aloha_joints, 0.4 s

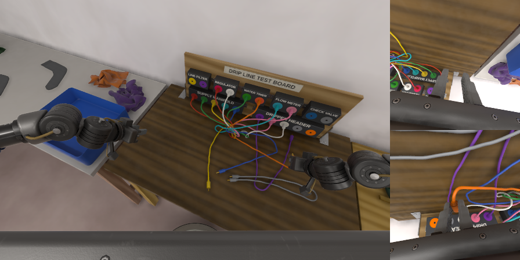R joints 60 73 -106 128 -20 -58 120, 417 -405 100, 57 -10 -82, 18 98 0, 14. L joints 62 54 -83 124 -41 -42 104, 520 221 174, 58 -32 -75, 48 88 0, 28. Torso joints 858. Base. Head 0 54. Camera 123 0 724, 58 0 -81, 0 -100 0
[1.076, 0.950, -1.446, 2.159, -0.719, -0.736, 1.815, 0.25, 1.050, 1.266, -1.849, 2.233, -0.354, -1.014, 2.087, 0.13, 0.858, 0.000, 0.000, 0.000, -0.001, 0.948]

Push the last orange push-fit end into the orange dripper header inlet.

[1.075, 0.948, -1.446, 2.159, -0.719, -0.738, 1.816, 0.25, 1.161, 1.215, -1.842, 1.924, -0.527, -0.828, 2.320, 0.00, 0.859, 0.000, 0.000, 0.000, -0.001, 0.947]
